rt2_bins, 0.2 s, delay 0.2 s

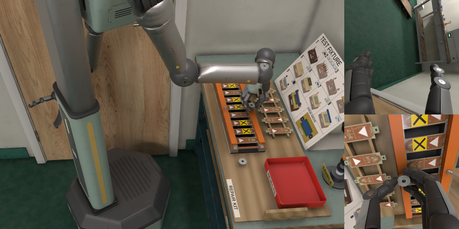R 509 -331 853, -1 -1 -100, -86 51 0, 23, tips 0 -16 144, 23 10 144, 0 24 148, -23 10 145. L -218 254 655, -87 -17 -47, -50 39 77, 126, tips 0 76 145, 23 -74 147, 0 -74 147, -23 -74 147. Base. Camera -353 -1021 1845, 39 58 -71, 85 -53 3

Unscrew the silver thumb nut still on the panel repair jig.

0 128 128 128 128 128 157 239 128 129 128 128 127 128 128 128 128 128 127 127 128 128 128 128 128 128 0 128 128 128 128 128 128 128 128 128 128 128 128 128 128 128
